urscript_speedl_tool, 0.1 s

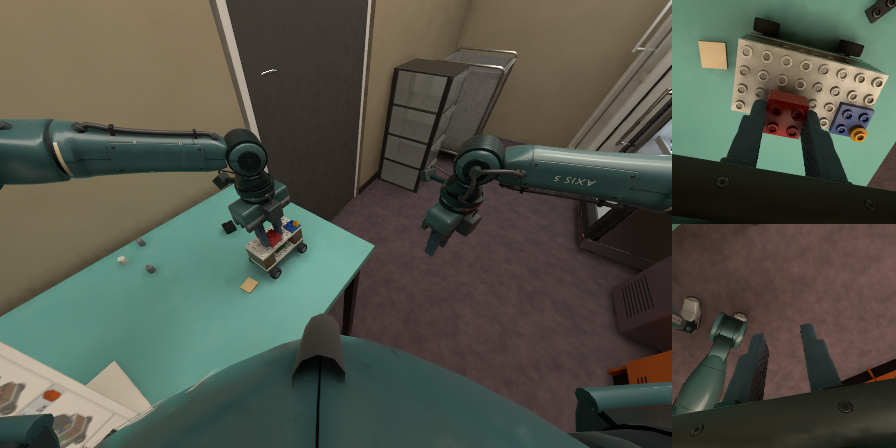R 222 387 312, 1 100 0, 80 -1 60, 30. L -149 390 342, 1 100 0, 59 0 81, 31. Base. Head -3 46. Camera 500, 0 72 70, 100 0 0

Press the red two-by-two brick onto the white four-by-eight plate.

speedl(in_tool([0.000, 0.000, 0.000, 0.00, 0.00, 0.00]), a=5) # right
rq_move(186) # right
speedl(in_tool([0.000, 0.000, 0.000, 0.00, 0.00, 0.00]), a=5) # left
rq_move(255) # left
set_base([0.000, 0.000, 0.00])
set_head([0.00, 0.00])
